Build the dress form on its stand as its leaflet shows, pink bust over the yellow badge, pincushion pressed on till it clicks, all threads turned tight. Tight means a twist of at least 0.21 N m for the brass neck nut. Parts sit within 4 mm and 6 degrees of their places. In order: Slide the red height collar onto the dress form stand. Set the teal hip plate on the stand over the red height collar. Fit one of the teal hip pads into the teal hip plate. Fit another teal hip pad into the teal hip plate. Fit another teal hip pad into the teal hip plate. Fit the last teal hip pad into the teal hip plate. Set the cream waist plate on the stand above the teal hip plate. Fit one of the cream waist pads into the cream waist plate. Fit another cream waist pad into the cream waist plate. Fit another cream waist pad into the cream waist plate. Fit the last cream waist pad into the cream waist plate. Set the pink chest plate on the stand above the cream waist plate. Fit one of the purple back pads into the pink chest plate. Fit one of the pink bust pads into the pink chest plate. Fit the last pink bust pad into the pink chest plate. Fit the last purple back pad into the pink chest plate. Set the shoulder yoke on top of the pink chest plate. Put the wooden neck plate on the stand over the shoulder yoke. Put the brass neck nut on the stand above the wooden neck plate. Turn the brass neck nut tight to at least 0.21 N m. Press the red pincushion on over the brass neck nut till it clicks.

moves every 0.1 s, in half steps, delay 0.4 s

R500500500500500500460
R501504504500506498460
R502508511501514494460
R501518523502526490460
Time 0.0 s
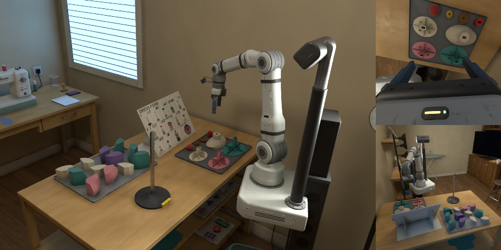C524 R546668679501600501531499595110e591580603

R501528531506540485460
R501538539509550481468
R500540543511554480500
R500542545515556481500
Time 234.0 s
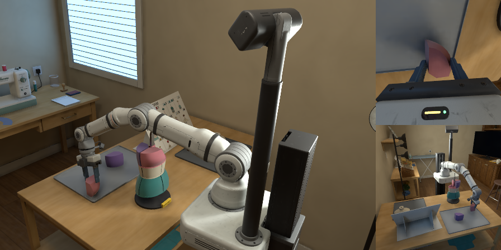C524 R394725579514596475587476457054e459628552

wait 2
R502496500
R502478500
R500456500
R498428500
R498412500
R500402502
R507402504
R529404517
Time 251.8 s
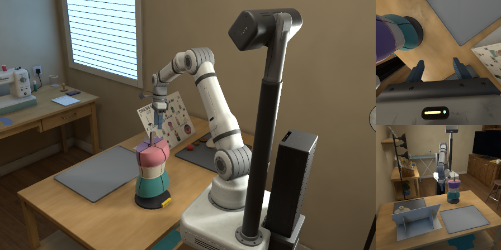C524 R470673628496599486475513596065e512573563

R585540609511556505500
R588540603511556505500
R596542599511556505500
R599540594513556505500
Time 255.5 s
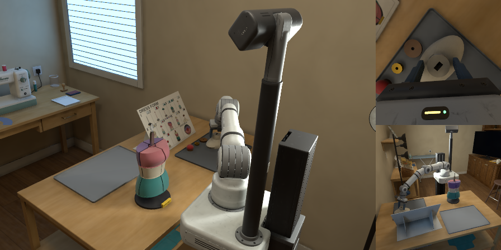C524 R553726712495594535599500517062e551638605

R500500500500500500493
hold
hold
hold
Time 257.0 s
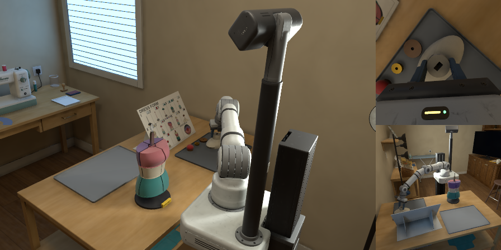C524 R554726712495594535599500517050e551638605

R438382458496506501500
R436382448496508501500
R438386440496508501500
R440390432496506501500
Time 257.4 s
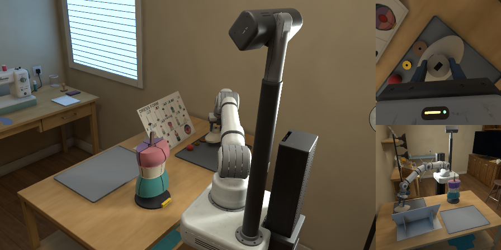C524 R549710710495594534599499515050e547620601

R444394425496506501500
R446398415496506501500
R450402408496508499500
R454408401496508499500
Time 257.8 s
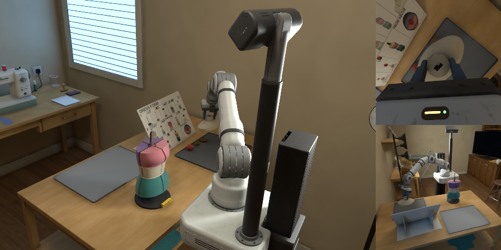C524 R538689701496594533599500511050e542602594

R457412395498506500500
R461420390498506501500
R458424385498506501500
R452434384496504499500
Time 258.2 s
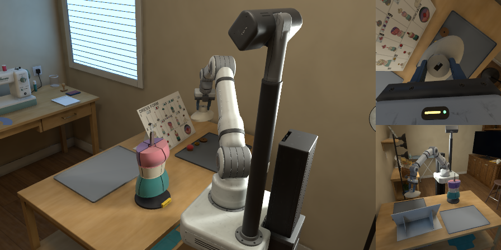C524 R526666682498595531600500505050e536576575

R445440384
R437446384
R433450385
R427456386498498500500
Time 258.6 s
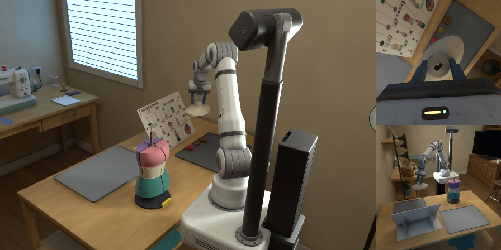C524 R518652662499595531600501501050e535564559

R422460387498494500500
R418462388500492500500
R417462390500492500500
R420464386500492498500
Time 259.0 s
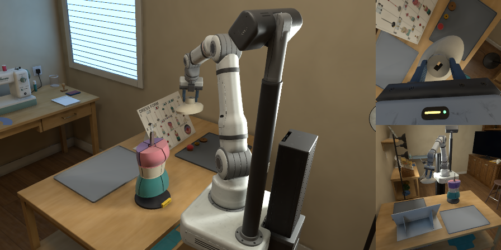C524 R505640636500595530600500501050e534552534

R423466385500490498500
R430468378502488500500
R440468375501488502500
R452470373503490503500
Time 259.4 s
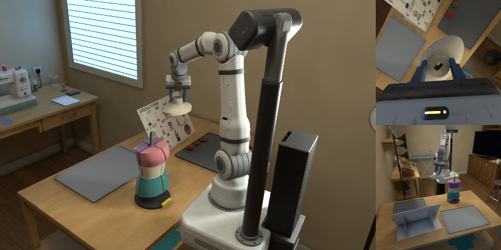C524 R488632613499595531600499506050e536549518

R459474379504490501500
R466486401504492501500
R472502429502494500500
R473520467500496502500
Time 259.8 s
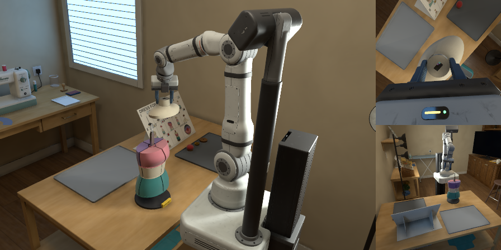C524 R477627592497594533599499512050e541548509

R475528494
R483522504
hold
hold
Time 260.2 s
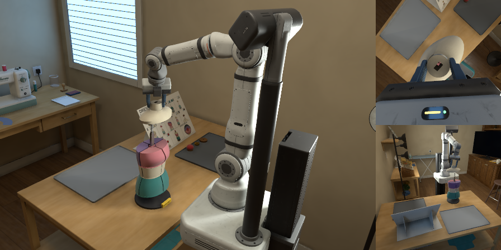C524 R470624572495593536598499517050e549548503

hold
hold
R500508500
R502516500502498500500
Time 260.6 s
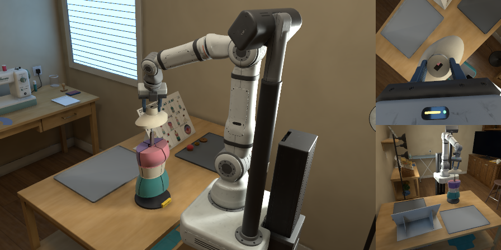C524 R466628571494594535598500518050e546547504

R502520500
R500522500
R500526500
R500530500
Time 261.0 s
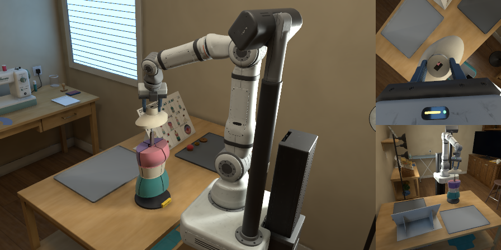C524 R466628571494593535598500518050e546547504

R500532500
R500534500
R500534500
R500534500
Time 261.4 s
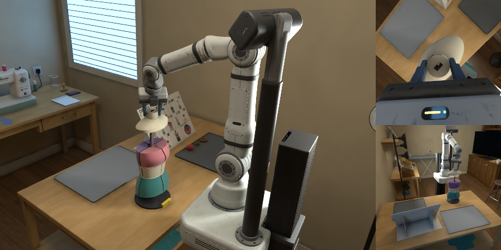C524 R466633571493593536598500519050e545547505

R500538500
R500544498
R502552499
R502554500
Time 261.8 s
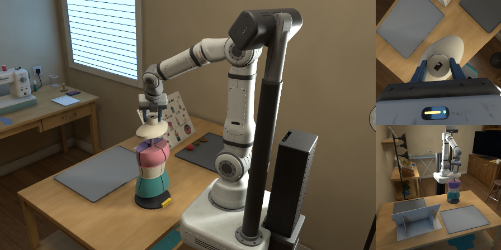C524 R466640571493593536598500519050e543547506

R502546500
R502532500
R502516500
hold
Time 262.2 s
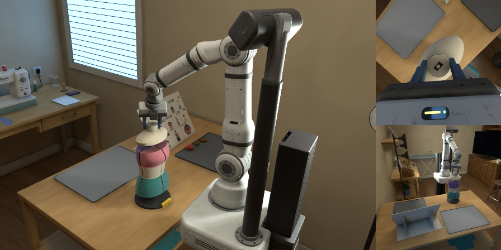C524 R466649571492593536598501519050e539548509

hold
hold
R504500501500500500524
hold
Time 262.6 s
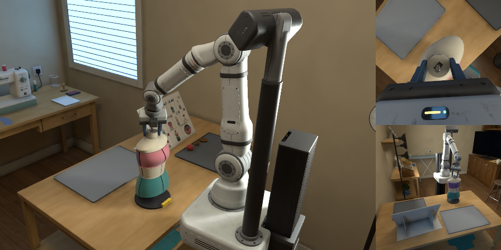C524 R466656571493593536598500519050e535548511

hold
R500498500
hold
hold
hold
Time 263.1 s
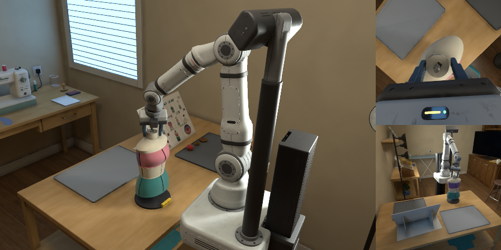C524 R466656571493593536598500519060e535548511

hold
R501490496
R502472490
R503456488498500500500
R503452495496500499500
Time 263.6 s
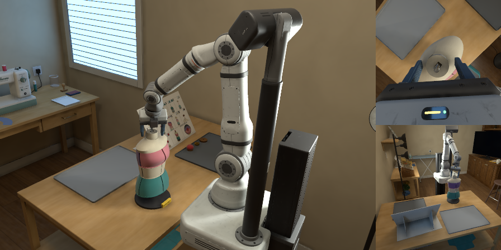C524 R466656571493593536598500519074e535548511

R500470516492496498500
R498498545488494497500
R496522575484492498500
R500534603481490502500
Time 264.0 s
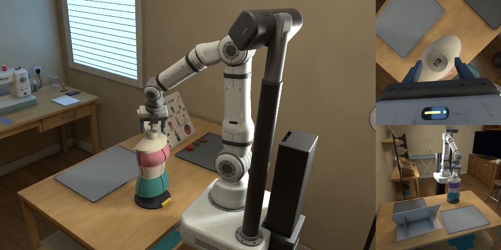C524 R467650569493593535598500519074e539548509

R509540619483490504500
R517540625484490508500
R524540625489490512500
R534540625493490513500
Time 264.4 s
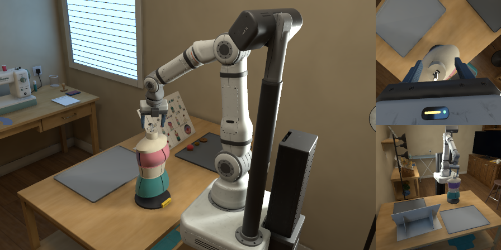C524 R466650580493596526597501524074e535548512

R543540623497492514500
R552538619501494515500
R558538617503494515500
R566538612505494514500
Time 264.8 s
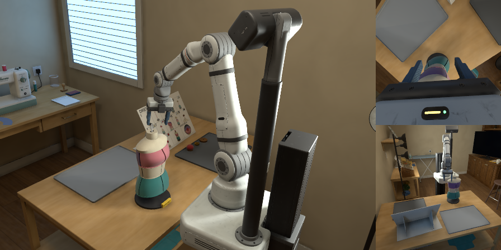C524 R470658605485598514595510530074e526552530

R572538610509496513500
R580538605511498513500
R585538600512498511500
R585540599514496511500
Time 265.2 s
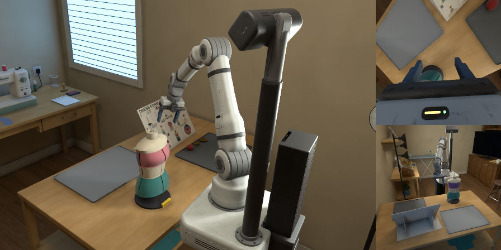C524 R481666629475596512592520535074e525559548

R585544599516496510500
R585546599519496509500
R583550598519494507500
R580556597521494505500
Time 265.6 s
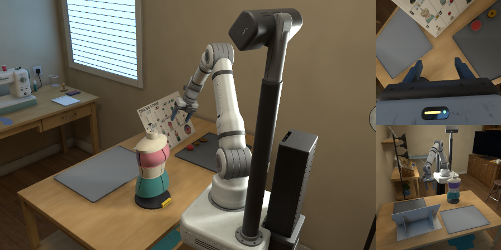C524 R497674650466593518589525538074e531567563

R576562596523492506500
R572566595526490504500
R566572596526488502500
R558580594529488501500
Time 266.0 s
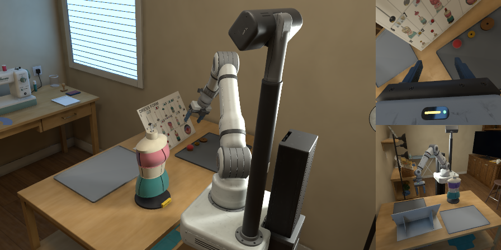C524 R514684670460588527586525545074e540578577

R552590591531488499500
R551594586533486500500
R545596577532488497500
R535592568528490496500
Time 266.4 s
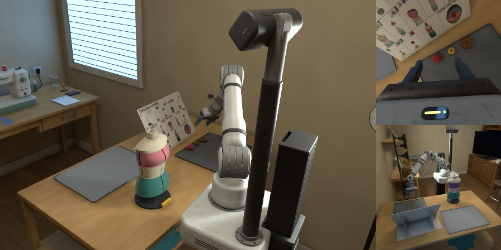C524 R530700692455580539580518557074e551600593

R518578554522494495500
R501556539513496497500
R491532522
R489512510
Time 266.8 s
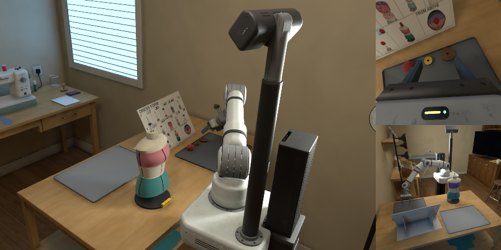C524 R539717706452572550576506565074e556619600

hold
hold
hold
R492512508
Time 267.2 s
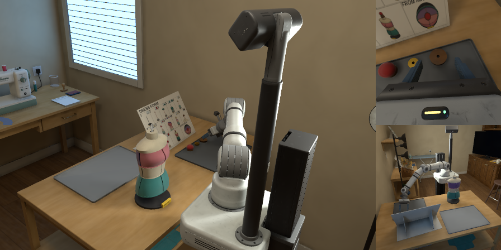C524 R539727713452569554574500567074e558636604

R483524519
R476536525
R473536528
R476532525
R481526520
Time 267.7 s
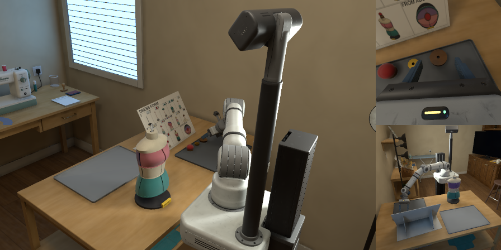C524 R539727714452569554574499567074e557638604

R489514512
hold
hold
hold
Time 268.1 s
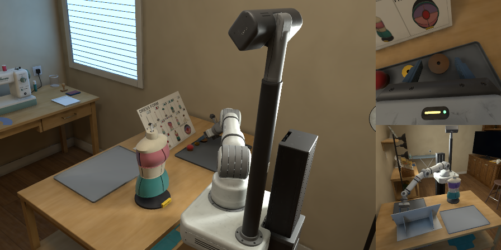C524 R534735719452569553574500567074e554653605

R500500500502500500495
hold
R502498500500500500500
R502498500500500500495
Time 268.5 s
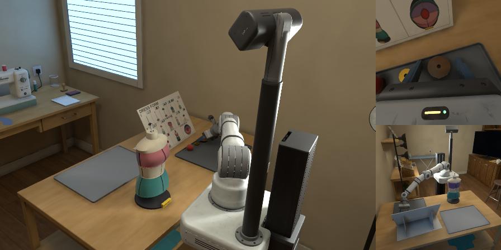C524 R532737721452569554574499567074e553658604

R500500500
R500500500500500500495
hold
R500500500500500500495
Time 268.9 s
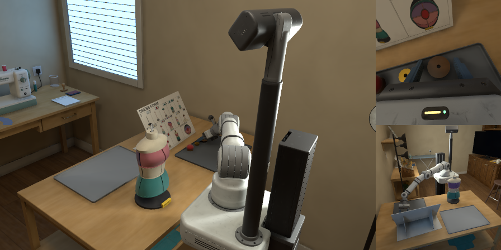C524 R532736721452569554574499567065e553658605

hold
R500500500500500500495
hold
R500500500500500500495
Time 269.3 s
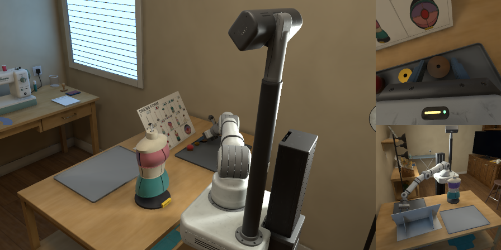C524 R532736721452569554574499567055e553658604

hold
hold
hold
hold
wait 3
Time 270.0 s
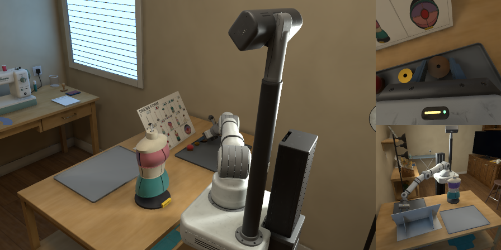C524 R532737721452569554574499567050e553658604

hold
R500496500
R500476500
R496452499
R485422486496494499500
R469404466495488497500
R456390444493484496500
R450390424491482496500
R449394412489480495500
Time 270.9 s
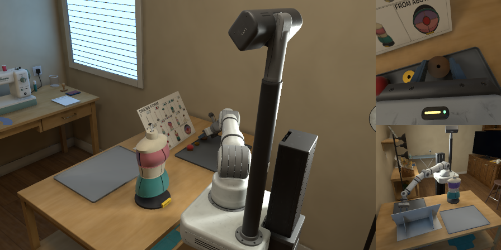C524 R531728720451569553573500568050e553648605

R451400402489478495500
R454408392491480496500
R459414387490480498500
R460420382490482498500
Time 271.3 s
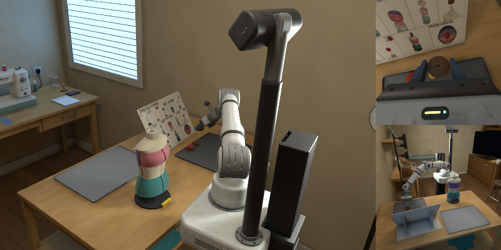C524 R522707706448573544565501576050e549617600

R461424378492482498500
R460428375494480499500
R456432374494478501500
R452434375494476501500
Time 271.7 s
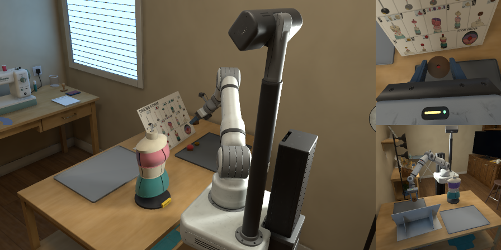C524 R513689684444576533555504583050e545592588

R449436377496476501500
R443434377498474501500
R441436379498472501500
R436436380499468504500
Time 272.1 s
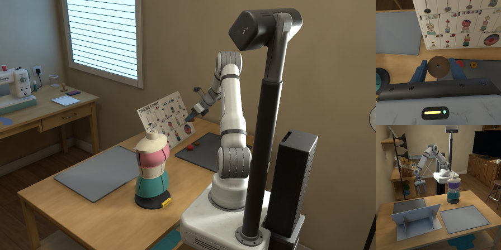C524 R506677662441577524545507589050e543577576

R434436381501466504500
R431434383502464507500
R431434383502462507500
R436436380502462507500
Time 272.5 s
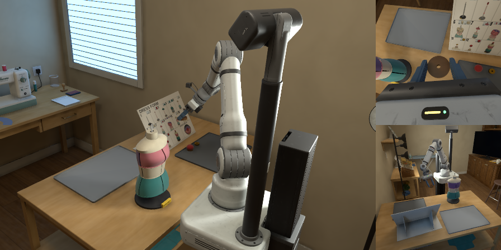C524 R493662635437577511526508596050e539561555

R441438375502462507500
R449440371504460507500
R456442366504460509500
R466446366502460509500
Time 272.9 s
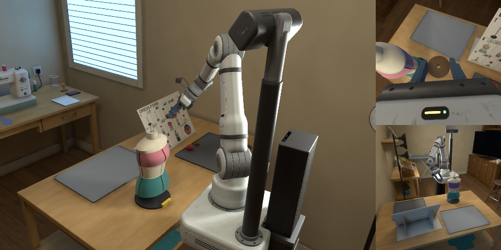C524 R481651614434575498504506600050e537555543

R473454372502462509500
R478470394502466507500
R478490421501474504500
R477512459500484502500
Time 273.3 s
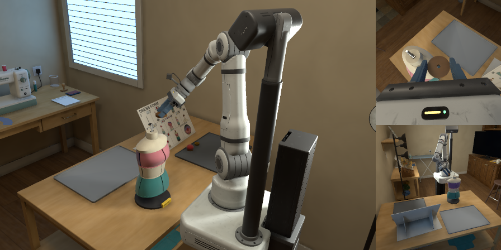C524 R471640588432572483478502597050e538550526

R478524491500492502500
R485520505
hold
hold
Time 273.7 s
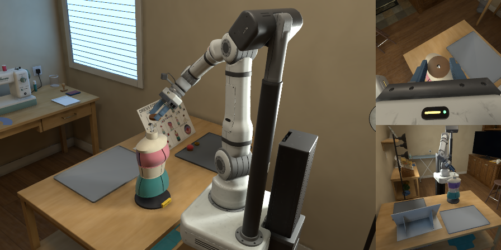C524 R467635568435570470458500591050e541548514

hold
hold
R499508498
R499514496
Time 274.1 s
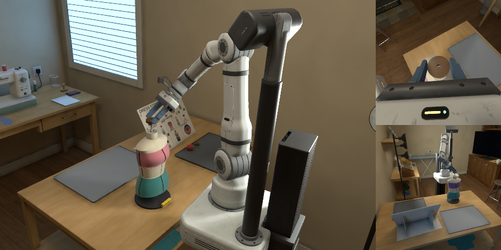C524 R464638568435569469456500590050e539548517

R499518496
R500518498
R500522500
R500526498500498500500
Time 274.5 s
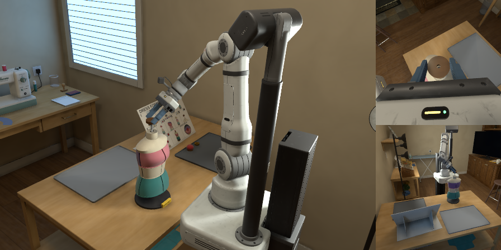C524 R464639568435569469456499590050e539548517

R500526498
R500526498
R500524498
R500522498500500500500
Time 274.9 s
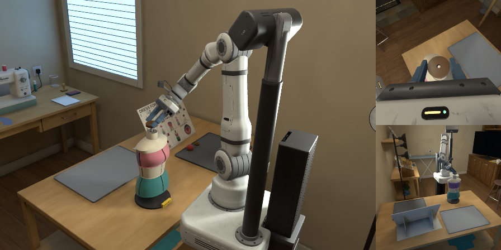C524 R464644568435569469456499590050e537549520

R500514498
hold
hold
hold
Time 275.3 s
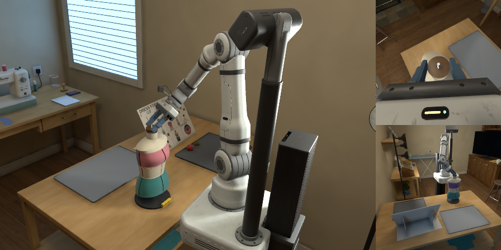C524 R464648568435569468456499590050e536549522

R500500498500500500523
hold
hold
hold
hold
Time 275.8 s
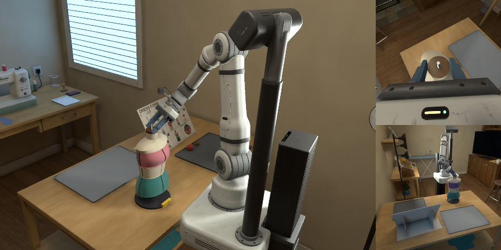C524 R464649568435569469456499590049e535550523

hold
hold
hold
R507492504
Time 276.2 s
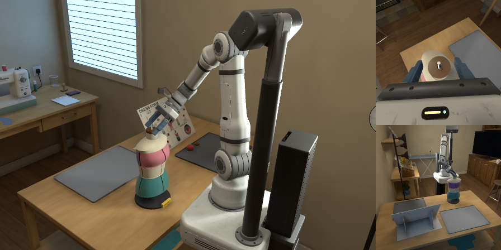C524 R464649568435569469456499590072e535550523

R520478511
R533470526500502498500
R541472543499508496500
R541494567496516489500
R535526593494524484500
R533554611493530480500
R537566620493536478500
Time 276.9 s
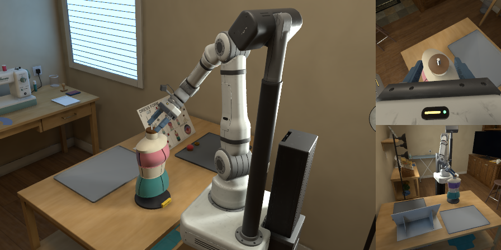C524 R468646570435569469456499590072e537549522

R545568620495538478500
R550570617495538478500
R553572615497536479500
R555574614496536481500
